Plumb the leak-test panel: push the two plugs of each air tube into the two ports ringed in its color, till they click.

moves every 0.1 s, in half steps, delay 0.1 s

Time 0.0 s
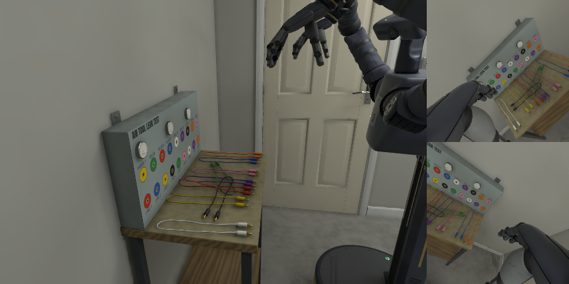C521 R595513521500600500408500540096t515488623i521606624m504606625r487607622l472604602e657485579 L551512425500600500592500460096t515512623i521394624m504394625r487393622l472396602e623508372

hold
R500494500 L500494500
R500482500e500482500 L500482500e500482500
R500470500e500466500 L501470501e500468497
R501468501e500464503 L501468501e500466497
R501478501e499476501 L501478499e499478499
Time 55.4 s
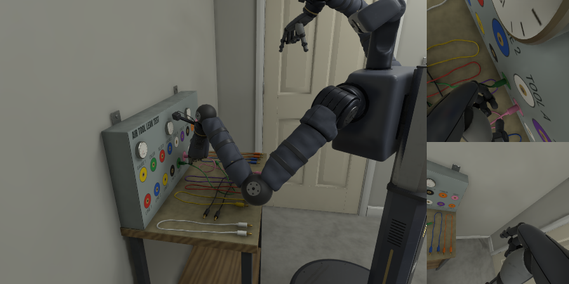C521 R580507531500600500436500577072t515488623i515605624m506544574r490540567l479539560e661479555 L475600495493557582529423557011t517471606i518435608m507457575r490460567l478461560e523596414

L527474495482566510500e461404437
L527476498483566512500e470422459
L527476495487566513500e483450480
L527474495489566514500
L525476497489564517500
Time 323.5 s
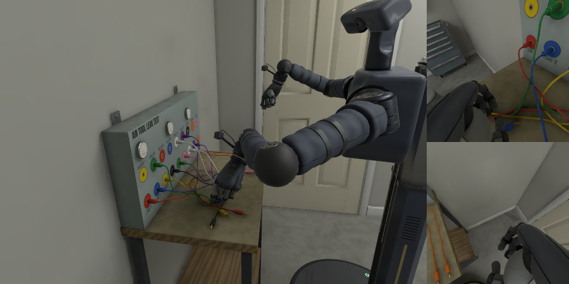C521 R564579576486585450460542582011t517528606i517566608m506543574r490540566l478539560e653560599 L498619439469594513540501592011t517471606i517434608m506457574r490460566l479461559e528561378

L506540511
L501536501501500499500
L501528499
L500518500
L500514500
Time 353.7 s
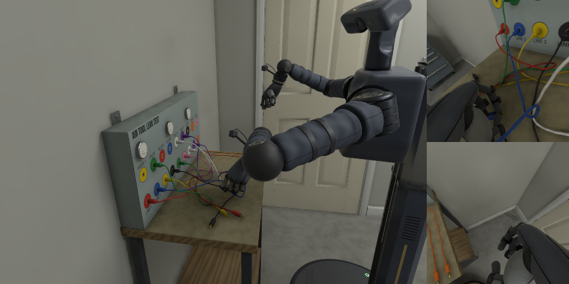C521 R564579576486585450460542582011t517528606i517566608m506543574r490540566l478539560e653560599 L511621452481597518569500573000t517462606i523447607m506455562r490457556l478458551e525561385

L531498517499558499500
L528498517499560499500
L526498519500560500500
L524498521500558500500
L521500521500558500500t502489494i498509495e517482466
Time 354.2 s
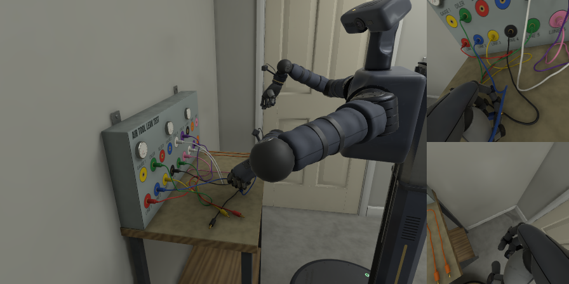C521 R564579576486585450460542582011t517528606i517566608m506543574r490540566l478539560e653560599 L519621458494597524597500525000t517462606i523447607m506455562r490457556l478458551e528558376

L517500522500558500500t502490495i498508496
L516500524500558500500t502488493i499510494
L517502525501560499500t502485491i500513491
L517504525501560499500t503483490i502516489
L519504527503558500500t502485492i503514491e510484484
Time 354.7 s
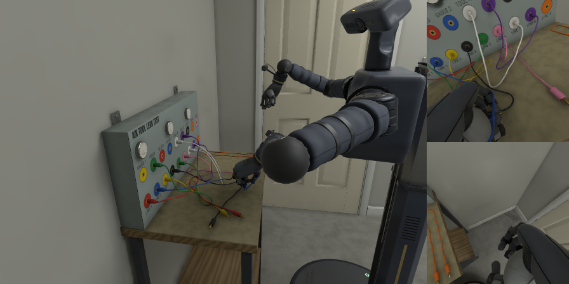C521 R564579576486585450460542582011t517528606i517566608m506543574r490540566l478539560e653560599 L524622464508597523595499470000t517461606i519446608m506455562r490457556l478458551e533554368

L522504532503558500500t502483490i503516489e501484496
L527506535501560499500t503481488i504518487e494486509
L537512545503560497500t504480486i505520485e483488523
L552518556503556497500t504479485i505522484
L559518554501544499500
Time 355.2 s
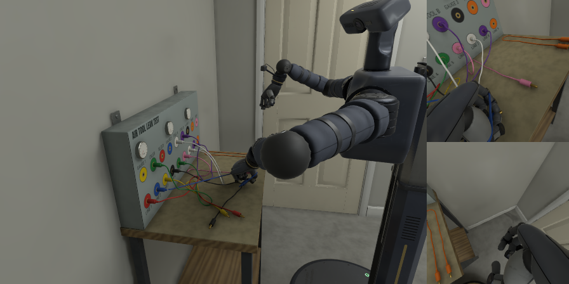C521 R563579575487586450460542582011t517528606i517566608m506543574r490540566l478539560e653561599 L529625472521596520570500428000t517460606i519446608m507455562r490457556l478458551e531550370

R510500510 L547516543499528501500i505522483
L539512529
L527510518499510501500
R501500499 L527508512
hold
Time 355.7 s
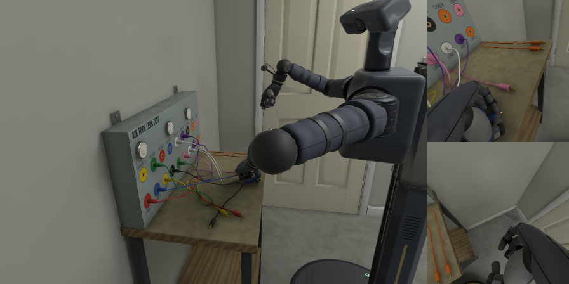C521 R564579575487586450460542582011t517528606i517566608m506543574r490540566l478539560e653561599 L532627477522596518561501421000t517460607i519446609m506455562r491457555l478458551e528551375

L526506511497504500500
hold
L504498504500500500500
hold
hold
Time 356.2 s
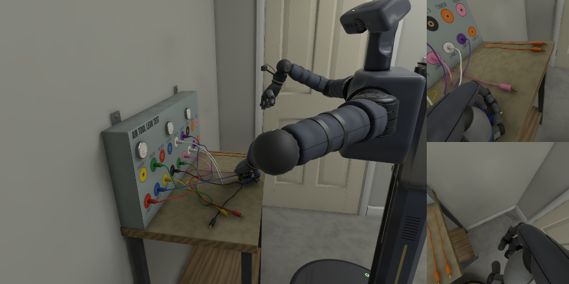C521 R564579576486585450460542582011t517528606i517566608m506543574r490540566l478539560e653561599 L532626477523595519563501422000t517460607i519446609m506455562r491457555l478458551e529552374

hold
hold
L501498501500500500500
R503500500
hold
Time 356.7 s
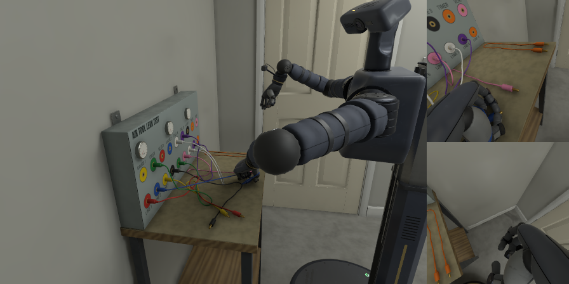C521 R564579576486585450460542582011t517528606i517566608m506543574r490540566l478539560e653561599 L531626477523595520563501422000t517460607i519446609m506455562r490457555l478458551e529551373

hold
hold
R501500501
hold
L501498501500500500500
hold
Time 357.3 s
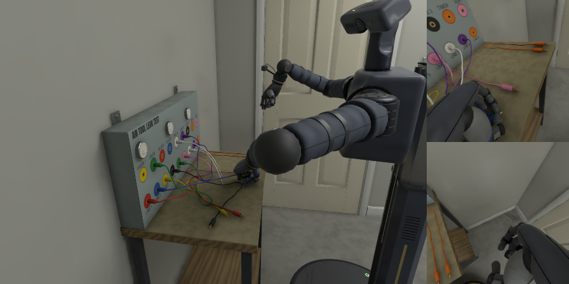C521 R564579576486585450460542582011t517528606i517566608m506543574r490540566l478539560e653561599 L531626477523595520563501422000t517460607i519446609m506455562r490457555l478458551e529551373

hold
L504502501
Lt504478484
Lt503483488i504517487m500500502r500501502l500501501
Lt501496496i501503495m500501507r500502506l501501504
Lt500509500i499490498m500501507r500502509l501502507
Lt500513500i499488499m500501506r500501509l501501505
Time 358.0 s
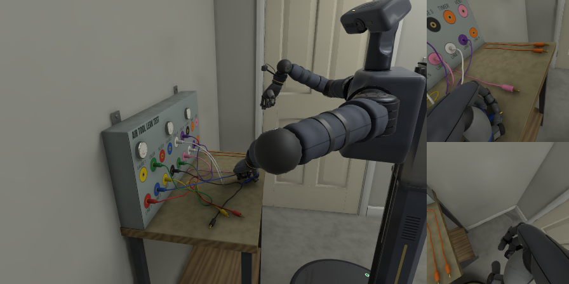C521 R564579576486585450460542582011t517528606i517566608m506543574r490540566l478539560e653561599 L531626477523595520563502422000t517460606i519444608m506456565r490459558l478459553e529551373

Lt500516501i498488500m500500505r500500508l500501502
Lt500513501i499494501m500500508r499499505l500500502
Lt500509500i499499500m500499508r499499504
Li500501500m500499507
Lt500502500i500501500m500499504l500500501
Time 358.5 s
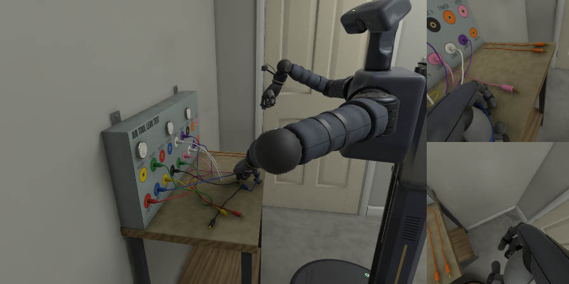C521 R564579576486585450460542582011t517528606i517566608m506543574r490540566l478539560e653561599 L531626477522595520563502422018t517477606i517432607m506456576r490460567l478460558e529551373

Lt500500499
Lt500498499
Lt500497499m500500501l501501501
Lt500497500r500500499
Lt500497500m500500499
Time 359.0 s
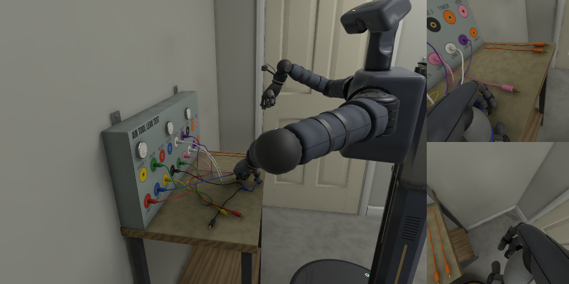C521 R564579576486585450460542582011t517528606i517566608m506543574r490540566l478539560e653561599 L531626477522595520563502422016t517476605i517433608m506456579r490459568l479461560e529551373

Lt499502501i499496500m500500499r500500498
L514502503494500503500t498514504i498488502
L524502504489498506500t497524512i498480514m500500498
L517496503489494506500t497530515i498479517m500500496r500501499
L507488498490492507500t501531510i500481513
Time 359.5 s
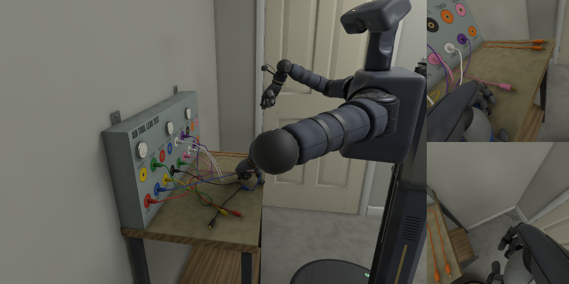C521 R564579576486585450460542582011t517528606i517566608m506543574r490540566l478539560e653561599 L532625477519597516565500424042t515494617i515418620m506456576r490459566l479461560e528551375

L498494493489490506500t498523504i501482506r500501499
L491498494490488504500t501510500i501483499m500501499
L487492493490488504500t501501500i501493498
L487486490490488504500t502497501i500499499
L491488492493490504500t501496501i499500500r500499500
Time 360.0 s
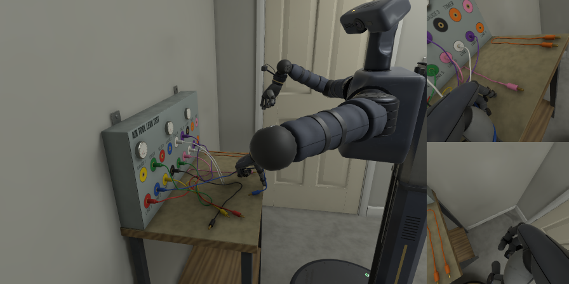C521 R564579576486585450460542582011t517528606i517566608m506543574r490540566l478539560e653561599 L530622474513599510572498431070t515513622i516400626m506457574r490461565l479461560e528550376

L494494494497490503500t501495502
L496498496497490503500t500495501
L496500496496490501500t500496501
L496498496496490501500t500498501r499500501
L496498496499490501500t499500501m500499500
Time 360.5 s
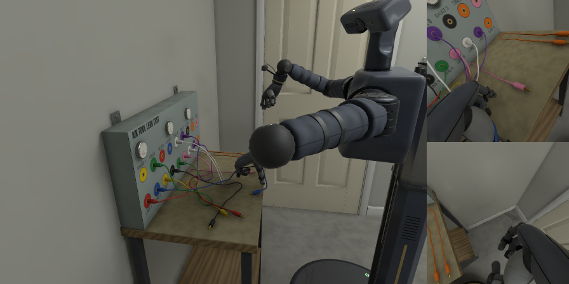C521 R564579576486585450460542582011t517528606i517566608m506543574r490540566l478539560e653561599 L528621473510599508578497438064t516507624i515399625m506457574r490460565l479461560e527550377

L497498497499490501500
L497498494497490503500
L496498496497490503500
L497498497497490503500t500501500r500499500
L497498497497490500500
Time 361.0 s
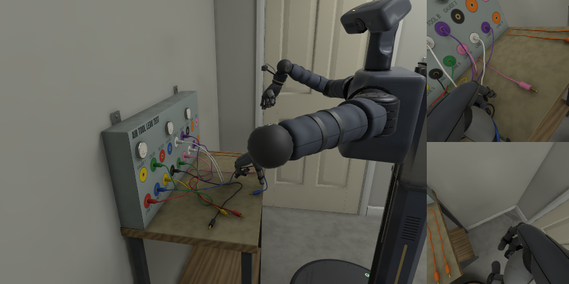C521 R564579576486585450460542582011t517528606i517566608m506543574r490540566l478539560e653561599 L527621472507600507584498446065t515507624i515399625m506456574r490460566l479461560e526551379

L496498496497490500500e494490509
L496490496499492501500
L499478496499492501500m500501500
L499464496500490500500r501500500
L499452496500488500500
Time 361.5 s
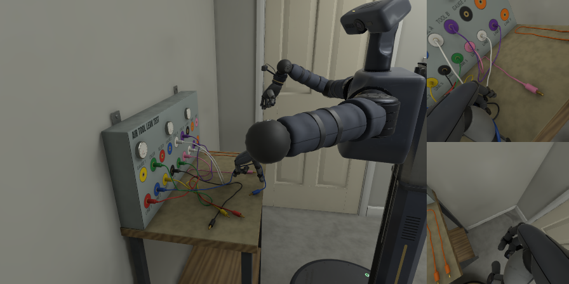C521 R564579576486585450460542582011t517528606i517566608m506543574r490540566l478539560e653561599 L526616471506600506589497454065t515508624i515399625m506456574r490459566l479461560e526548380

L499444496500486500500
L497442497500486500500
L496446496499488499500
L499454496499490499500r499501501
L500472497500492500500
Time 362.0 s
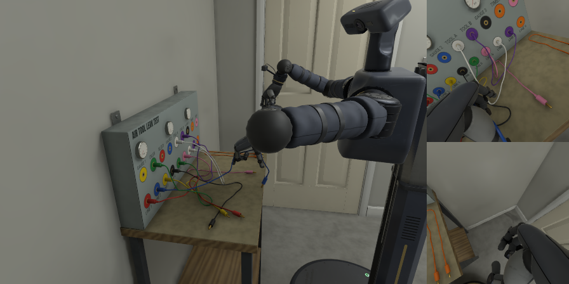C521 R564579576486585450460542582011t517528606i517566608m506543574r490540566l478539560e653561599 L526601470506600507593497465065t515508624i515399625m506457574r491460566l479461560e526541380

Le499488501
hold
hold
Lr500500499
Lm500499500
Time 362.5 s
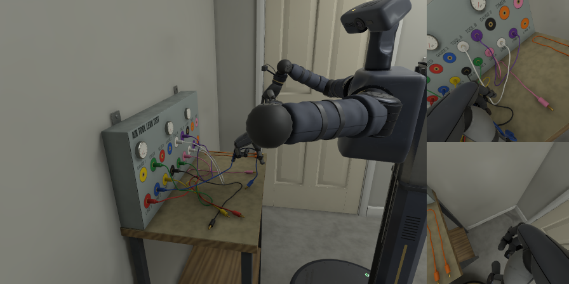C521 R564579576486585450460542582011t517528606i517566608m506543574r490540566l478539560e653560599 L526600470506600507594497466065t515508624i515399625m506457574r490460567l479461560e526540380

hold
hold
Lr500499499
hold
hold
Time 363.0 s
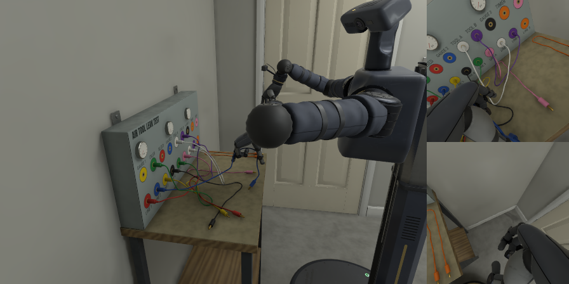C521 R564579576486585450460542582011t517528606i517566608m506543574r490540566l478539560e653560599 L526600470506600507594497466066t515508624i515399625m506456574r490460566l479461560e526540380

L489496500500496500500
L476492499501492501500
L465492499501488501500
L458494498501486501500m500501500
L455498495501484501500r500500501
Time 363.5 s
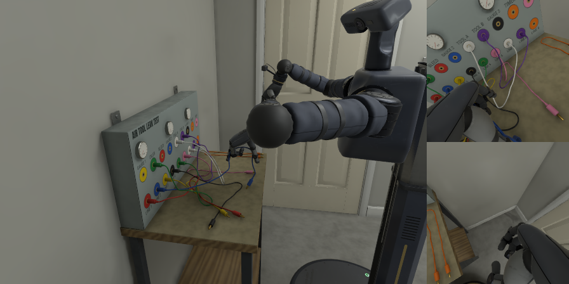C521 R564579576486585450460542582011t517528606i517566608m506543574r490540566l478539560e653560599 L519599470504600508596498474066t515508624i515399625m506456574r490459566l479461560e526540380

L452502492501484501500
L453504491501484501500
L455508489500484503500
L456512491500484503500r500501500
L460514492501486501500e499500504
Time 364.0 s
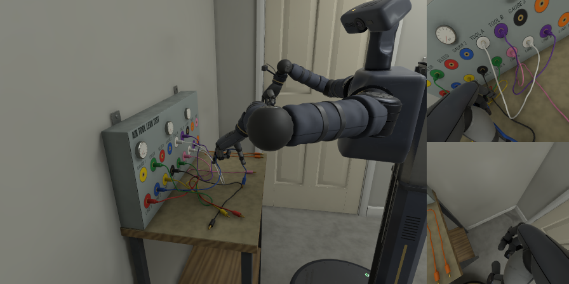C521 R564579576486585450460542582011t517528606i517566608m506543574r490540566l478539560e653560599 L506601467501600509599500489065t515508624i515399625m506457575r490460566l479461560e526541379

L469514492500490500500
L477510492500494500500
Lm500499500
hold
L500500500r500499500
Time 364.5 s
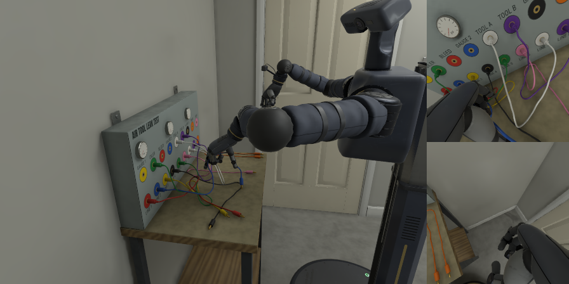C521 R564579576486585450460542582011t517528606i517566608m506543574r490540566l478539560e653560599 L501603466501600510600500494065t515508624i515399625m506456574r490460566l479461560e526541379

L500500500
L500498500
L503488500
L506478503
L507474501
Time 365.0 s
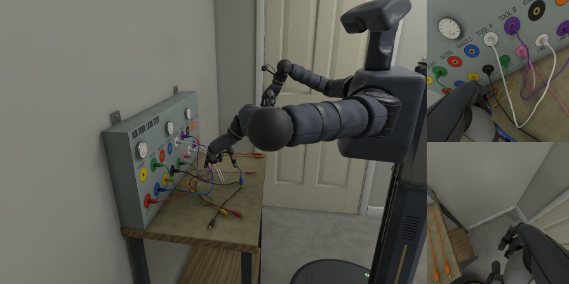C521 R564579576486585450460542582011t517528606i517566608m506543574r490540566l478539560e653560599 L501601466501600510600500494066t515508624i515399625m506456575r490460566l479461560e526541379

L506474503m501501499
L506474503
L504478501
L503498500
L500518500
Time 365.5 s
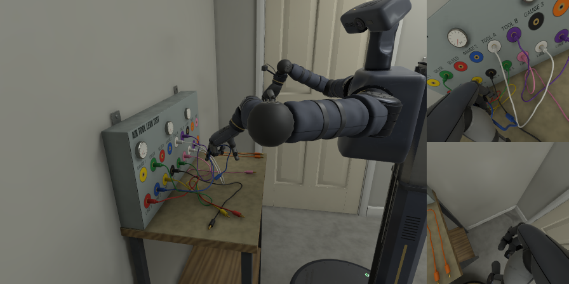C521 R564579576486585450460542582011t517528606i517566608m506543574r490540566l478539560e653560599 L502596466501600510600500494065t515508624i515399625m507457574r490460566l479461560e526539379

L499530499m499500500r499500500
L497532497
L497532497
L499530499r500500499e499508501
L499530499e499506501
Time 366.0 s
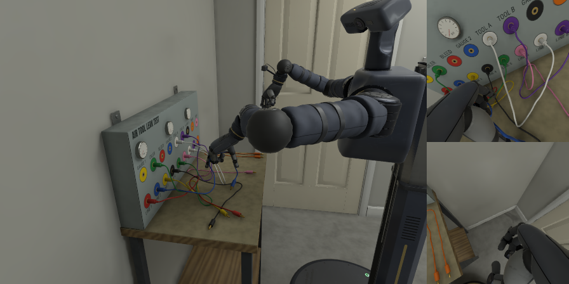C521 R564579576486585450460542582011t517528606i517566608m506543574r490540566l478539560e653561599 L502604466501600510600500494065t515508624i515399625m506457574r490460566l479461560e526542379

L499530499
L499530499m500500501
L499528499
L499518499
hold
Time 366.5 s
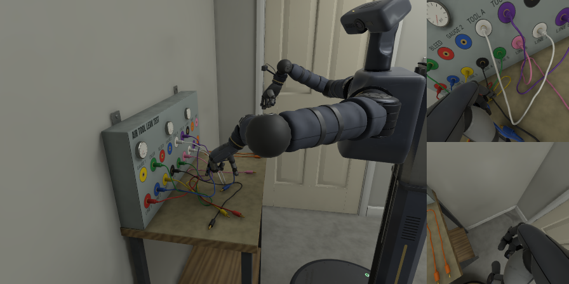C521 R564579576486585450460542582011t517528606i517566608m506543574r490540566l478539560e653561599 L501611466501600510600500494065t515508624i515399625m506457575r490460566l479461560e526545380

hold
Lm501499500
Lm500505502r500504502l501502503
Lm500500506r500500508l500499507
Lm499496510r499498509l499499508
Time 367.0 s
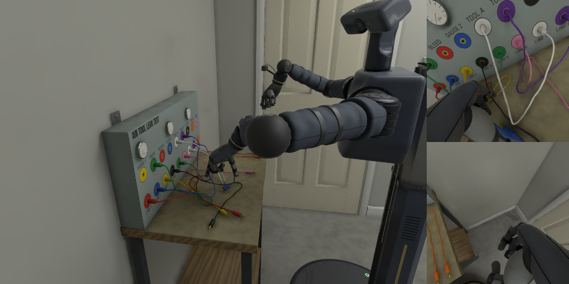C521 R564579576486585450460542582011t517528606i517566608m506543574r490540566l478539560e653561599 L501611466501600510600500494064t515508624i515399625m506459577r490462569l479463563e526545380

Lm499496510r499498510l498498508
Lm499495510r499497510l498497508
Lm499494510r499496509l499496508
Lm500493510r500495510l499495508
Lm500492509r500494509l500495508
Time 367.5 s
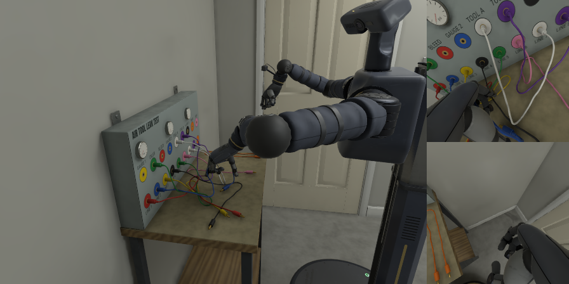C521 R564579576486585450460542582011t517528606i517566608m506543574r490540566l478539560e653561599 L501611466501600510600500494069t515508624i520397625m504452593r488456584l477457576e526545380

Lm501491509r500493509l500494507
Lm500490509r500492509l500493507
Lm500490508r500491508l500492507
Lm500489507r500490508l500492506
Lm500488507r500490507l500491506
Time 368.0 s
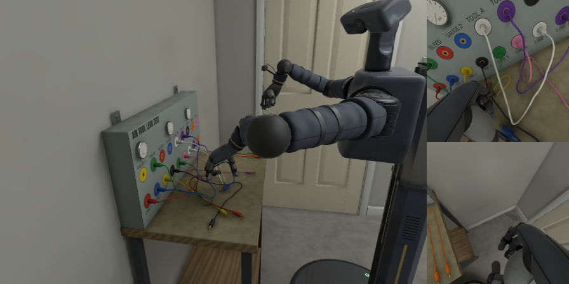C521 R564579576486585450460542582011t517528606i517566608m506543574r490540566l478539560e653561599 L501611466501600510600500494075t515508624i516398625m505437607r489444598l476447588e526545380

Lm500487506r500489507l500491505
Lm500487505r500488506l500493504
Lm500486504r500487505l500495504
L500494500m500487504r500490504l500497503
L501482499m500490503r500493504l500497503
